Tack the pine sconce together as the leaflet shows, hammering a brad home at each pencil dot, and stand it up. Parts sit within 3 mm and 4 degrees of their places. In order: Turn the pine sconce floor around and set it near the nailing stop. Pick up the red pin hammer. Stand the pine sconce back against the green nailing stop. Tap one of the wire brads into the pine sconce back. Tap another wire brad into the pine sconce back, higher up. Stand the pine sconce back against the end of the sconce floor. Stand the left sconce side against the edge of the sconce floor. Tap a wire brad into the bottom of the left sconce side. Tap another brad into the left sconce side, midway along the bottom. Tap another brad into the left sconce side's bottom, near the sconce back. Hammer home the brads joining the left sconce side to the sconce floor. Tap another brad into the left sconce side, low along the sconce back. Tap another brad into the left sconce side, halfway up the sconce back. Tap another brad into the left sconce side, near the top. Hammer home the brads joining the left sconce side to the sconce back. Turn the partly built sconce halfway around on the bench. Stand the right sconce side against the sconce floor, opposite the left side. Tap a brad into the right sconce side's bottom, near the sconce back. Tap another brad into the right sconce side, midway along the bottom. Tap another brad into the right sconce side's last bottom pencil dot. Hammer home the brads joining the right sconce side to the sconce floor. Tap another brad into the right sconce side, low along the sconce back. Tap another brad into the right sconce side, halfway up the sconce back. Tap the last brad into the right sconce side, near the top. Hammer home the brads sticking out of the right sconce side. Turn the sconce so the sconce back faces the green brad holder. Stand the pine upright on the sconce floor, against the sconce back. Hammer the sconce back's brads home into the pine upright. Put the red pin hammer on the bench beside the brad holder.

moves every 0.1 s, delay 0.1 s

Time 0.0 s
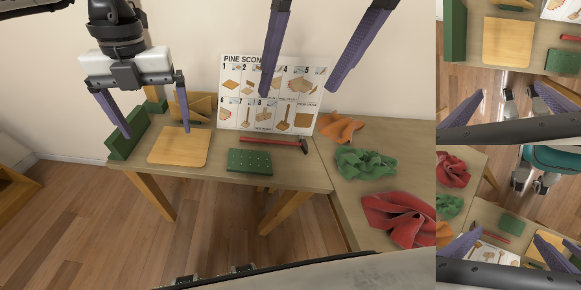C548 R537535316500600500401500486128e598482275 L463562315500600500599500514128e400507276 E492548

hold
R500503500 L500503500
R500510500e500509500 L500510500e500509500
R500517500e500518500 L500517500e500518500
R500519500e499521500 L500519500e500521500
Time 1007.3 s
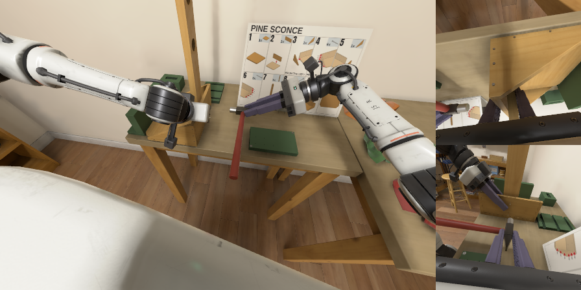C552 R521584354415550514517500599020e590558270 L481591356512570571402499517029e401521313 E520552

R451494503
R531500498
R555508497
R555506496
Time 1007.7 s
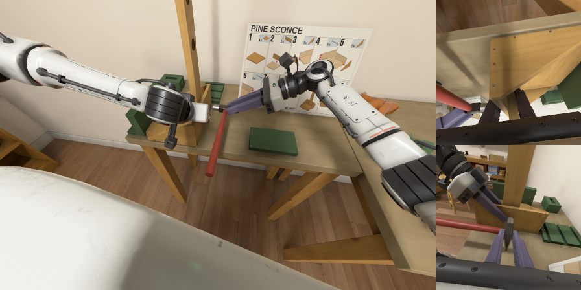C552 R512583354415550514516500599021e584557273 L482591356512570571402500517029e402521313 E520552

R531503498
R510501500
hold
hold
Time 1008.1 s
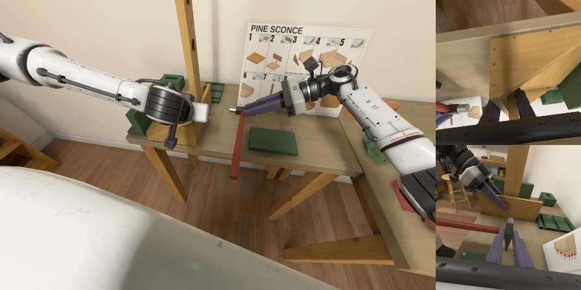C552 R523584353414550514516500599020e590558270 L482591356512570571402500517029e402521313 E520552

hold
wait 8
R439494506
R395489510
R451494504
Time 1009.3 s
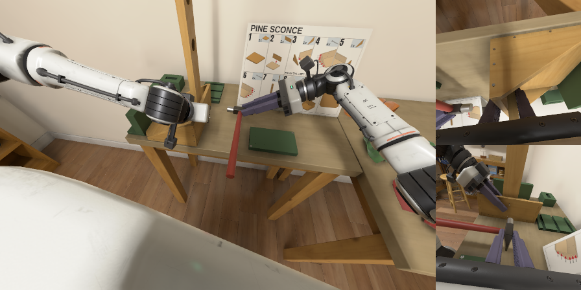C552 R513583355414549514516500599020e585558272 L481591356512570571402499517029e401521313 E520552

R531501498500501502500
R556509497
R556505496
R531503498
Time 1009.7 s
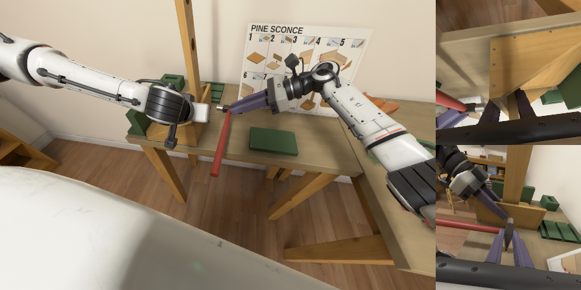C552 R515583354415550515517500599020e588558271 L482591356512569571401500517030e402521313 E520552

hold
hold
hold
R500500500
hold
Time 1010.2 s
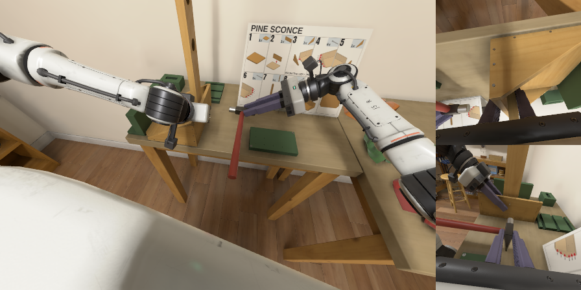C552 R523584353415550514517500599020e591558270 L482591356512569571401500517030e402521313 E520552

hold
hold
hold
hold
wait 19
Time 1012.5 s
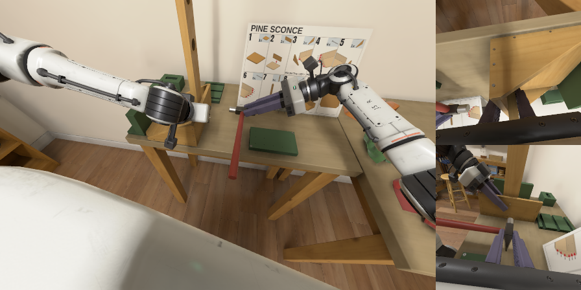C552 R523584353415550514517500599020e591558270 L482591356512569571402500517029e402521313 E520552

hold
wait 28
R439494507
R395489512
R451494505
